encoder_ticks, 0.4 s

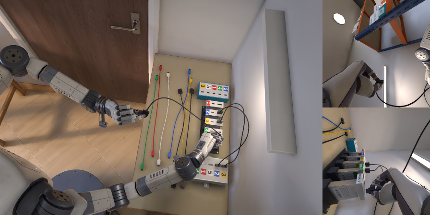R joints 19 14 38 89 41 -39 -88, 626 -585 944, 60 -63 -49, 80 41 44, 0, tips 13 38 124, 26 53 126, 4 53 127, -10 43 56, -22 41 51. L joints 89 6 -107 92 89 40 -63, 483 -274 1157, 58 -81 5, 68 45 -58, 0, tips 15 -37 124, 16 -55 126, 7 -45 63, -10 -43 56, -22 -42 51. Torso joints 703. Base. Camera 207 -480 2000, 37 17 -91, 50 -86 4
2269,2208,2477,3059,2518,1603,1043,0,13,38,124,26,53,126,4,53,127,-10,43,56,-22,41,51,3061,2116,832,3099,3058,2500,1333,0,15,-37,124,16,-55,126,7,-45,63,-10,-43,56,-22,-42,51,703,0,0,2048

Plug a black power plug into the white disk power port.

2265,2209,2476,3053,2526,1611,1037,0,18,64,112,21,39,120,5,39,119,-11,44,56,-21,41,51,3061,2116,832,3099,3058,2500,1333,0,18,-58,115,20,-33,116,6,-45,63,-10,-43,55,-22,-42,51,703,0,0,2048
